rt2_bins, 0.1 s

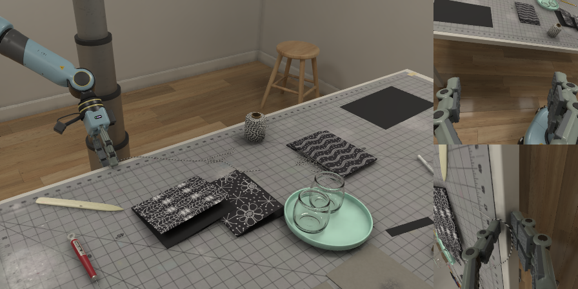R 245 -462 -3, 50 -50 -71, -49 51 -71, 15. L 563 331 263, 42 -73 -53, -77 -60 22, 104. Camera 665 -1280 635, -15 83 -54, 98 19 2

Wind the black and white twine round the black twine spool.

0 128 128 128 128 128 128 254 128 128 128 128 128 128 0
